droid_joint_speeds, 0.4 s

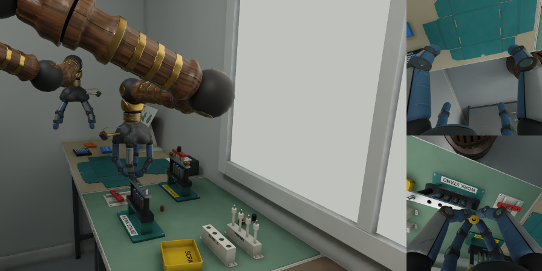R joints 43 67 -100 111 64 -89 40, 586 -114 161, 0 0 -100, 86 51 0, 19, tips 0 -20 178, 20 0 178, 0 19 179, -20 0 179. L joints -12 65 63 63 -55 -100 47, 823 447 239, 0 0 -100, 0 -100 0, 195, tips 0 110 179, 110 0 179, 0 -110 179, -110 0 179. Torso joints 535. Camera -233 -817 520, 87 46 -20, 47 -88 4

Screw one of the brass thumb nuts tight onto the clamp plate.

[0.06, -0.31, 0.22, 0.01, -0.23, -0.29, 1.77, 0.98, 0.000, 0.000, 0.000, 0.000, 0.000, 0.000, 0.000, 0.000, 0.000, 0.000, 0.000, 0.000, 0.00, 0.00, 0.00, 0.00, 0.00, 0.00, 0.00, 0.00, 0.000, 0.000, 0.000, 0.000, 0.000, 0.000, 0.000, 0.000, 0.000, 0.000, 0.000, 0.000, 0.000]
